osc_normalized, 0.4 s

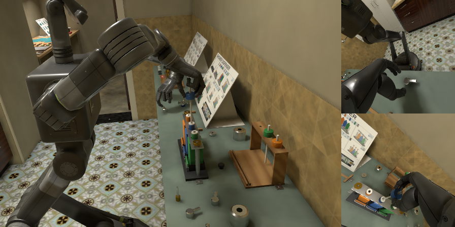R 438 -49 1102, 1 0 -100, 100 0 1, 26, tips 15 26 124, 24 67 125, 6 68 125, -10 43 56, -22 42 51. L 362 410 878, 0 0 -100, 82 57 0, 46, tips 15 -17 124, 24 -77 126, 6 -77 125, -10 -40 66, -21 -39 60. Base. Camera 315 -964 1470, 5 90 -43, 99 -8 -7

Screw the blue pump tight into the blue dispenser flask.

[0.000, -0.004, -0.054, 0.000, 0.000, 0.000, 0.77, 0.000, 0.000, 0.000, 0.000, 0.000, 0.000, 0.000, 0.000, 0.000, 0.000, 0.000, 0.000, 0.000, 0.000, 0.000, 0.000, 0.000, 0.000, 0.000, 0.000, 0.000, 0.03, 0.000, 0.000, 0.000, 0.000, 0.000, 0.000, 0.000, 0.000, 0.000, 0.000, 0.000, 0.000, 0.000, 0.000, 0.000, 0.000, 0.000, 0.000]
